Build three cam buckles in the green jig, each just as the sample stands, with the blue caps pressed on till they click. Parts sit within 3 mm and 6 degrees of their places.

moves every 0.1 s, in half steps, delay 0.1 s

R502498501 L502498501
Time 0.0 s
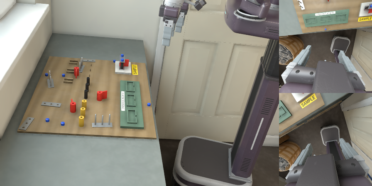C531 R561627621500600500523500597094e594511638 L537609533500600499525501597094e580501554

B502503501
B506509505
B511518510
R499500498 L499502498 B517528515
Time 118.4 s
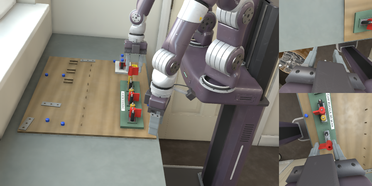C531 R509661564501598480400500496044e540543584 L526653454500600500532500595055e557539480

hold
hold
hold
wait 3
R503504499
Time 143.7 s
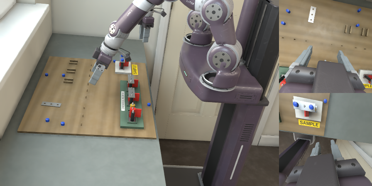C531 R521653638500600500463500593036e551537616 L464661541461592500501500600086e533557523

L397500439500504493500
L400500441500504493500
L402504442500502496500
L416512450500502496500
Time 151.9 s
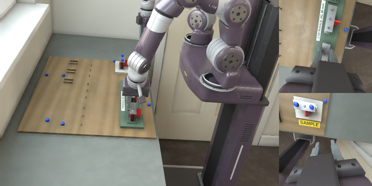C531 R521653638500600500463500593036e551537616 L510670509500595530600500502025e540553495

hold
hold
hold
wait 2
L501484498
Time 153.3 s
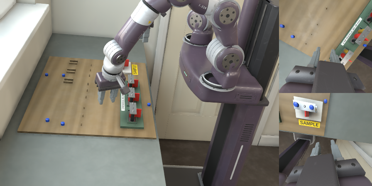C531 R521653638500600500463500593036e551537616 L481662501489597524588499547036e533552494

L396500466496442500500
L398502467497446498500
L400506468497452498500
L414514475496464500500
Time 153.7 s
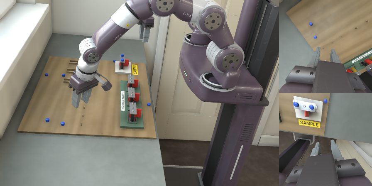C531 R521653638500600500463500593036e551537616 L458662493484598514562499579036e522561492

L433520482497476501500
L460520489499486502500
L483518494499494502500
hold
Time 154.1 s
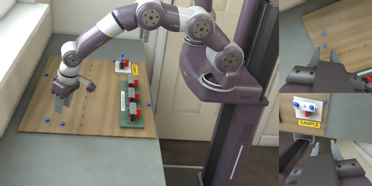C531 R521653638500600500463500593036e551537616 L445666490482598510548500588036e513572492

L502502501
hold
hold
hold
L500510500500498500492
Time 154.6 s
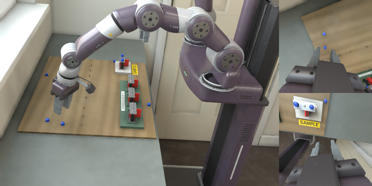C531 R521653638500600500463500593036e551537616 L445667490482598510548500588036e512573492

L499524502
L499540502
L498552503502500501500
L498548503
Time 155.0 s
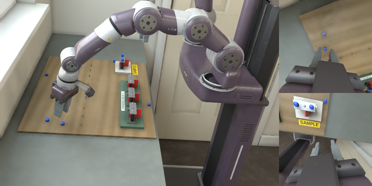C531 R521653638500600500463500593036e551537616 L444673490482598509547500588028e511577492

L499540502
L500526500
L502514501
L502506501
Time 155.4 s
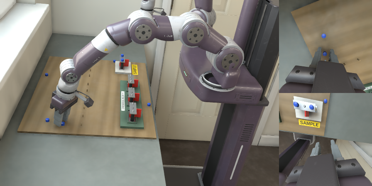C531 R521653638500600500463500593036e551537616 L443682491482598510547499588028e509584492

hold
L501498498
hold
L501498498499500502472
hold
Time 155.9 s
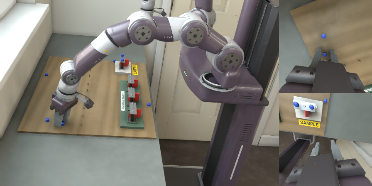C531 R521653638500600500463500593036e551537616 L443683491482598510547500588028e508585492

hold
hold
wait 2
L503482499
L502462501
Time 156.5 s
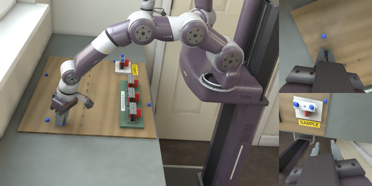C531 R521653638500600500463500593036e551537616 L443683491481598510547500588013e509585492

L504432500501502498500
L511412502501504498500
L543418506500510500500
L579436513500518500500
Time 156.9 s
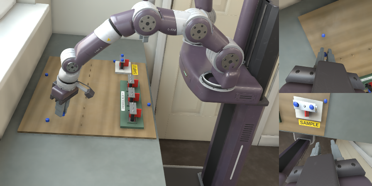C531 R521653638500600500463500593036e551537616 L444670491481598510548500588013e512575492

L603462516500524500500
L612484517501526498500
L615496519501528498500
L617498520499530497500
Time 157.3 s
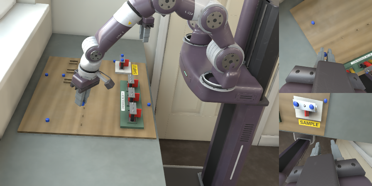C531 R521653638500600500463500593036e551537616 L464661494482597513562501579013e525558493

L618500519499530497500
L613500518501530498500
L607500517501526498500
L594502516501520498500
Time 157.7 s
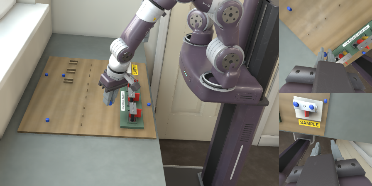C531 R521653638500600500463500593036e551537616 L489661499485598517578501563013e538549495

L577504512501514498500
L560506509501508498500
L539508505500504500500
L522508502
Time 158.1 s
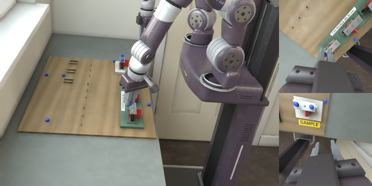C531 R521653638500600500463500593036e551537616 L506662502488597519584500554013e547546496

hold
hold
L503500499
hold
hold
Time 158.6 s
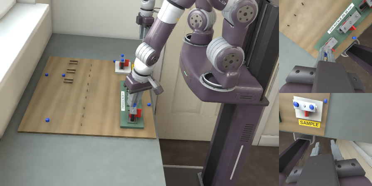C531 R521653638500600500463500593036e551537616 L509663502488597518584501554013e548546496

hold
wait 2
L500506500501502498500
L500516500
L501522498
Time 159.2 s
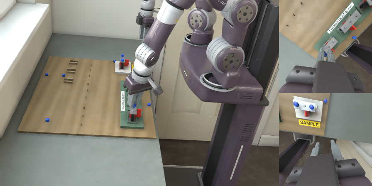C531 R521653638500600500463500593036e551537616 L509664502489598519585500553013e548547496

L501522498
L501516498
L503510499
hold
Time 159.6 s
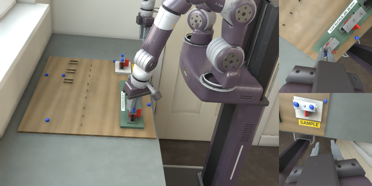C531 R521653638500600500463500593036e551537616 L508669502489597519585500553013e545550495

hold
hold
L501500498498500499511
hold
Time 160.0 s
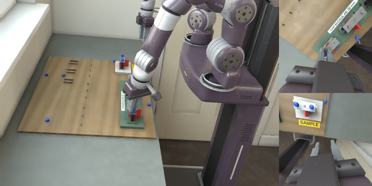C531 R521653638500600500463500593036e551537616 L509669502489598519585500553017e545551495

L500498500
hold
hold
hold
L498482499502500501504
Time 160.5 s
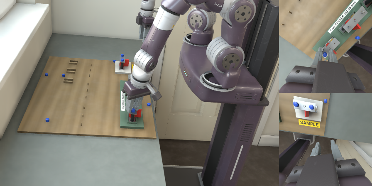C531 R521653638500600500463500593036e551537616 L508669502489598518585500553024e545551496

L485466498502496501500
L448466493502490501500
L410474489502486501500
L389484485503482502500
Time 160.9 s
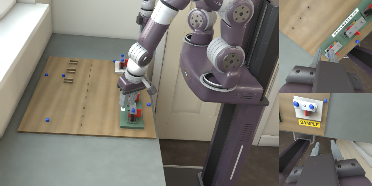C531 R521653638500600500463500593036e551537616 L500663501487597519582500557028e544548495

L380494485505476503500
L379498486504474505500
L377498485503472507500
L377498485503472507500
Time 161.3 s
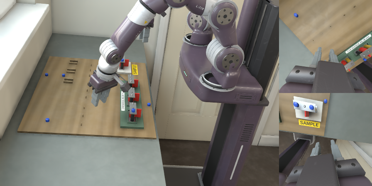C531 R521653638500600500463500593036e551537616 L473662498483597518571499571028e531553494

L377498485503472507500
L380498485503474507500
L383502484503478507500
L400510487501482506500
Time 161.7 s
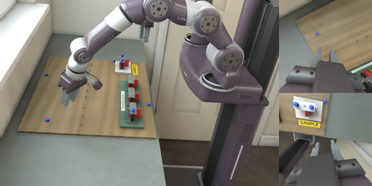C531 R521653638500600500463500593036e551537616 L446662495477596516555499584028e518565493

L420518493502486504500
L450520497
L478518498500498504500
L494510499
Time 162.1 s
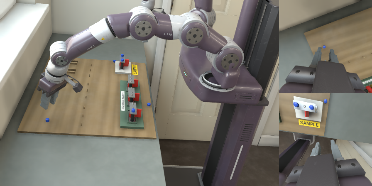C531 R521653638500600500463500593036e551537616 L431666493474595515548499588028e509581492

L500502500
hold
hold
hold
L500510500
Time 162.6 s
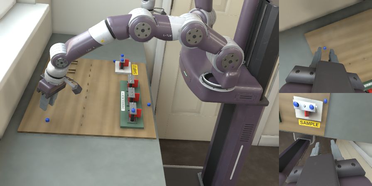C531 R521653638500600500463500593036e551537616 L430667493473595515548500588028e508582492

L499524502
L496540502500498500500
L493550503
L495550504
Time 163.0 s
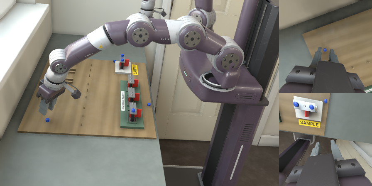C531 R521653638500600500463500593036e551537616 L429674494473595515547500588028e507587492

L498540503
L499526502
L500514500
L500504500
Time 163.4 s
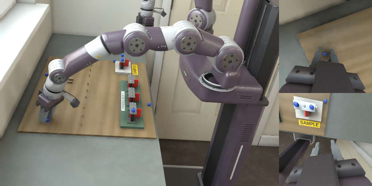C531 R521653638500600500463500593036e551537616 L428682494473595515547500588028e505595493

hold
hold
L503498499500500500472
hold
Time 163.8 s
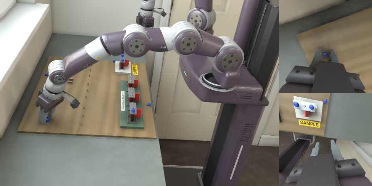C531 R521653638500600500463500593036e551537616 L428683494473595515547500588026e505596493

hold
hold
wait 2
L502482501
L502460501
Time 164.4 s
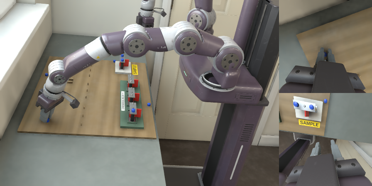C531 R521653638500600500463500593036e551537616 L428682494473595515547500588013e505596493

L504430500500502500500
L513410501500504500500
L548416511500508500500
L583438521501514498500
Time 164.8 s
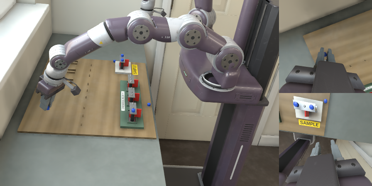C531 R521653638500600500463500593036e551537616 L430667495472595515549501587013e507585493

L605464528501518498500
L614486528501522498500
L617496528499524497500
L617500528499524497500
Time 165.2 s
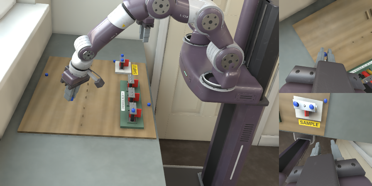C531 R521653638500600500463500593036e551537616 L453660501474595519561501579013e520563495

L618500530501526498500
L620500530501526498500
L620500530499524497500
L616500529499522497500e556470511
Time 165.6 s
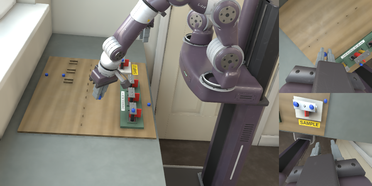C531 R521653638500600500463500593036e551537616 L479660507478595523575501566013e533553497

L606500526501520498500e551474508
L595502521501516498500
L580504519501512498500
L562506515501508498500
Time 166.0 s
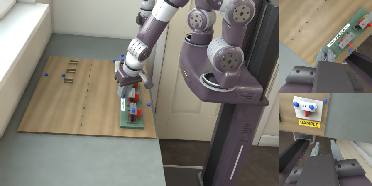C531 R521653638500600500463500593036e551537616 L500661513482595526583501556013e546547499

L541508509
L521510504501502498500
L509506501
hold
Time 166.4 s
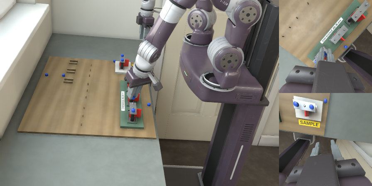C531 R521653638500600500463500593036e551537616 L508663515483595527585500553013e551547500

hold
hold
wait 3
L503508499
L503516499
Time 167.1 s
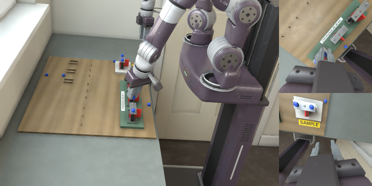C531 R521653638500600500463500593036e551537616 L508663515483595527585500553013e551547500

L503520499
L503520499
L501516498
L501510498
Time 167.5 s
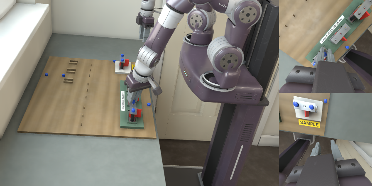C531 R521653638500600500463500593036e551537616 L508667515483595527585500553013e549551500

hold
hold
L503498499500500500511
hold
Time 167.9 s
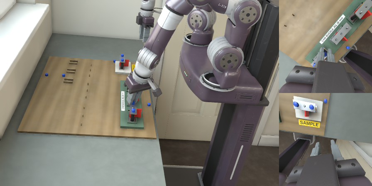C531 R521653638500600500463500593036e551537616 L508668515483595527585500553013e549552500

hold
hold
L500500500
hold
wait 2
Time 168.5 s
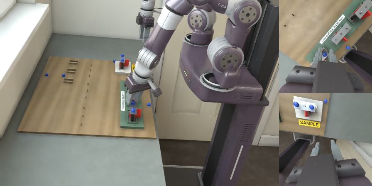C531 R521653638500600500463500593036e551537616 L508669515483595527585500553024e549552500

R490502496499508502492 L502482497500498500500
R475506494499520502500 L505464489498494499500
R458510488500538504500 L514460455495486497500
R441512485499556509500 L524464419491476492500
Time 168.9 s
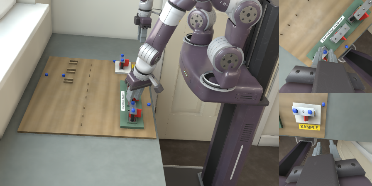C531 R517654637499600499474500596028e549538617 L509663513483595525583500556024e551549500

R437512484500570512500 L532472395489466488500
R437514484502578513500 L537480384485460486500
R438514485504580512500 L538486382484456483500
R439512488504578512500 L538488385486456482500
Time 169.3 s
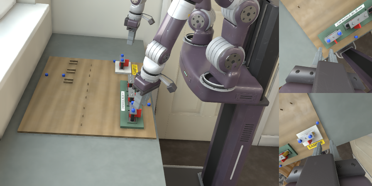C531 R503658634492600503527500596028e541541616 L515657490486598513565499576024e554540493

R439514488506576513500 L538486385487458483500
R442516488507572511500 L539486388489462484500
R451524491506560509500 L536488400492470486500
R467530496506546506500 L530488417493478489500
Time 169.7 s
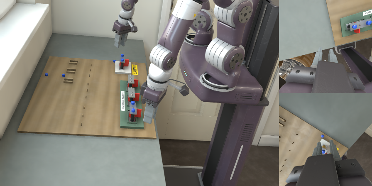C531 R489661632488598513574500567028e533546612 L523654465495600503539499592024e554537483

R482528498502528504500 L523492444495488492500
R494520501501510503500 L513494468498494496500
R501510503 L509496485
R502502501 L503498495498500499500
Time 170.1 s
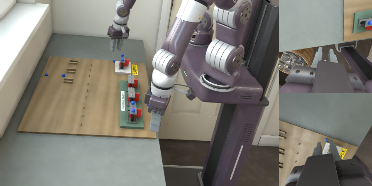C531 R486667631489598517585500553028e528552611 L527653454500600501531500595024e555537478

R503498499500500500500
hold
hold
hold
hold
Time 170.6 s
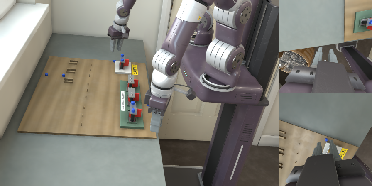C531 R486667631489598517585500553028e528553611 L527653454500600500531500595024e555537478

hold
L502500501
hold
hold
L502498501
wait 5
R501510503
R500524504
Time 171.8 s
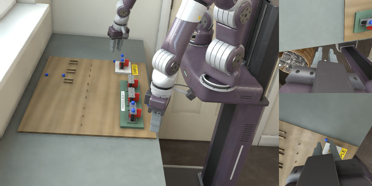C531 R486667631489598517585500553028e528553611 L527653454500600500531500595024e555537478

R497540508
R498550511
R500548507
R500538504
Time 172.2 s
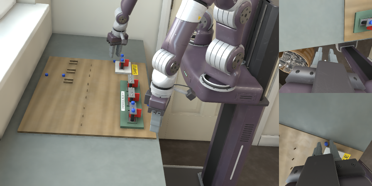C531 R485677633490598517585500553028e523559613 L527653454500600500531500595024e555537478

R501526503
R502514501502502501500
R502504501
hold
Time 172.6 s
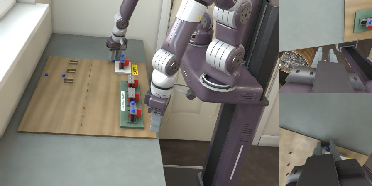C531 R485683634489598518585500552028e521565614 L527653454500600500531500595024e555537478

hold
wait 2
R500498500500500500472
hold
hold
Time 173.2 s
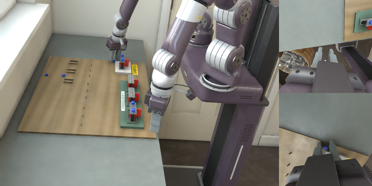C531 R484683634489598518585500552014e521565614 L527653454500600500531500595024e555537478

hold
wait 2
R503484499
R503464499
R503434499
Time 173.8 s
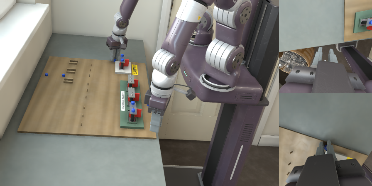C531 R484680634489598518585500552013e522564613 L527653454500600500531500595024e555537478

R504412493
R514420462498504499500
R526436427498510499500
R535462406500512500500
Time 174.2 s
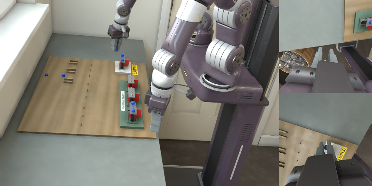C531 R486664628489598518587500550013e529551609 L527653454500600500531500595024e555537478

R539486395500512500500
R540498393498514499500
R542500394497514498500
R542500394497514498500
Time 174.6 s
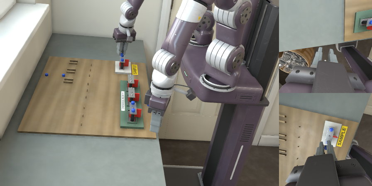C531 R494660605491598520591500541013e536546596 L527653454500600500531500595024e555537478

R541500396498514499500
R537502403498512499500
R534504415498508499500
R528506432498506499500
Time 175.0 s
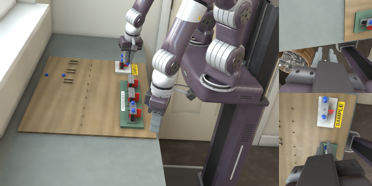C531 R502660583493598521595500532013e540546583 L527653454500600500531500595024e555537478

R522508450498504499500
R516508467
R509508482498502499500
hold
